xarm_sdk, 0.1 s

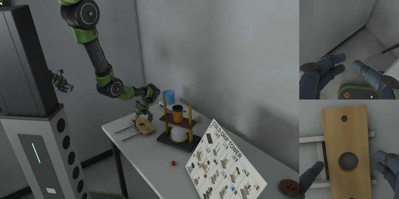R 401 -312 757, 15 15 -98, 71 -71 0, 93, tips 0 -55 146, 12 55 147, -12 55 147. L 420 169 971, 57 0 -82, 0 -100 0, 12, tips 0 15 145, 12 -14 146, -12 -14 147. Base. Camera -920 -766 1690, 84 25 -48, 23 -97 -10
right.set_servo_cartesian([400.7, -312.2, 757.2, -179.9, -12.0, 45.1])
right.set_gripper_position(628)
right.move_thumb(0.0, -55.1, 145.6)
right.move_index(11.5, 55.4, 147.0)
right.move_middle(-11.5, 54.9, 146.8)
left.set_servo_cartesian([420.5, 169.3, 971.5, -179.9, -35.1, 0.0])
left.set_gripper_position(84)
left.move_thumb(0.0, 15.3, 145.2)
left.move_index(11.5, -14.3, 146.5)
left.move_middle(-11.5, -14.3, 146.5)
base.move(0.0, 0.0, 0.0)

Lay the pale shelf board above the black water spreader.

right.set_servo_cartesian([400.8, -311.6, 745.7, -179.9, -12.0, 45.1])
right.set_gripper_position(624)
right.move_thumb(0.0, -56.3, 145.6)
right.move_index(11.5, 54.7, 147.1)
right.move_middle(-11.5, 54.8, 146.8)
left.set_servo_cartesian([420.4, 169.0, 971.5, -180.0, -35.1, 0.0])
left.move_thumb(0.0, 15.5, 145.2)
left.move_index(11.5, -14.6, 146.6)
left.move_middle(-11.5, -14.6, 146.7)
